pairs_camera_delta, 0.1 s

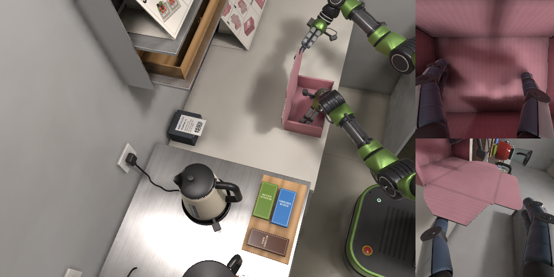R 373 -349 1443, -59 80 -10, 1 -12 -99, 126, tips 0 -75 146, 12 74 146, -12 74 147. L 419 -116 1534, -24 31 92, 41 -83 38, 126, tips 0 76 145, 12 -74 146, -12 -75 146. Base. Camera 1386, -16 -44 -88

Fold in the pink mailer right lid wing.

R: position x=+32 y=+11 z=-11 rotation rx=-0.1 ry=+0.2 rz=+0.4 thumb thumb_x=+0 thumb_y=+1 thumb_z=+0 index index_x=+0 index_y=+0 index_z=+0 middle middle_x=+0 middle_y=+0 middle_z=+0 | L: position x=+2 y=+12 z=+9 rotation rx=-0.6 ry=+0.3 rz=-0.1 grip=-8 thumb thumb_x=+0 thumb_y=-9 thumb_z=+3 index index_x=+0 index_y=+0 index_z=+1 middle middle_x=+0 middle_y=+3 middle_z=+2 | base forward=+0 left=+0 turn_left=+0.0
